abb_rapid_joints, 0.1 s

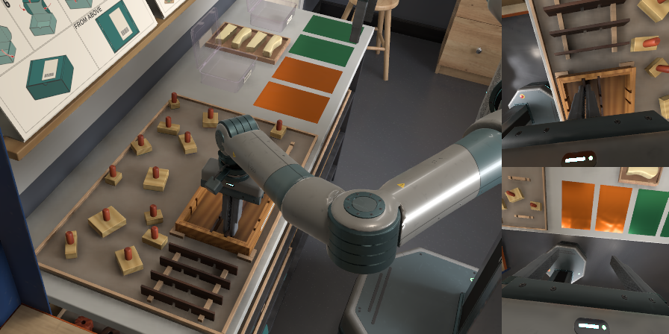R joints 106 45 -85 122 -72 98 -101, 482 -202 261, 0 0 -100, 0 -100 0, 128. L joints 87 66 -97 104 86 -80 132, 558 439 40, 0 0 -100, 100 6 0, 4. Torso joints 639. Base. Camera 251 1202 953, 25 -70 -66, -91 -40 8
T_ROB_R: MoveAbsJ [105.6,45.4,-84.6,122.1,-71.8,98.0,-101.4], vmax, fine, tool0;
T_ROB_R: g_MoveTo 128.0;
T_ROB_L: MoveAbsJ [86.8,66.0,-97.1,103.9,86.1,-80.5,131.7], vmax, fine, tool0;
T_ROB_L: g_MoveTo 4.1;
Set_torso [639.1];
Set_base [0.0,0.0,0.0];

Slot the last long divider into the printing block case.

T_ROB_L: MoveAbsJ [86.4,66.0,-97.2,103.7,85.9,-80.1,131.6], vmax, fine, tool0;
T_ROB_L: g_MoveTo 0.1;
